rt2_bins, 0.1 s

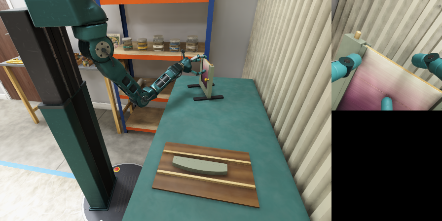R 568 452 210, 94 34 1, 34 -94 -1, 84, tips 0 -49 152, 42 24 152, -46 26 152. Base. Camera 380 -716 637, -5 82 -57, 100 3 -4

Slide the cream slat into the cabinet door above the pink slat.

0 124 127 129 128 128 128 110 128 128 128 128 128 128 131 126 127 128 128 128
